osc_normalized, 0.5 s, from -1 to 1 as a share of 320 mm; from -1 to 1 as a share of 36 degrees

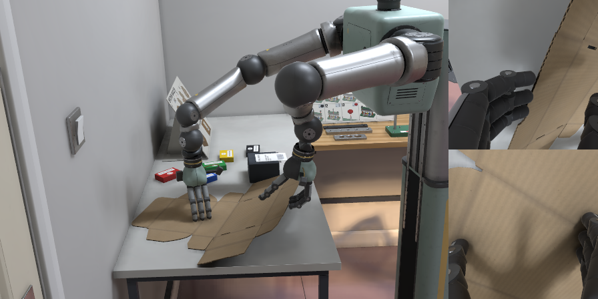R 618 -134 817, 0 1 -100, -18 98 1, 126, tips 0 -76 144, 23 75 146, 0 74 147, -23 74 146. L 346 89 908, 17 -11 -98, 96 -21 19, 67, tips 0 89 138, 23 4 138, 0 4 138, -23 1 139. Base. Camera 657 1471 1598, -8 -94 -34, -99 11 -6

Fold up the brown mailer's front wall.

[0.000, 0.000, 0.000, 0.000, 0.000, 0.000, -0.86, 0.000, 0.000, 0.000, 0.000, -0.003, 0.001, 0.000, 0.000, 0.000, 0.000, 0.000, 0.000, 0.144, -0.068, 0.191, -0.154, 0.041, -0.044, -0.06, 0.000, 0.000, 0.000, 0.000, 0.000, 0.000, 0.000, 0.000, 0.000, 0.000, 0.005, -0.007, 0.000, 0.000, 0.000]
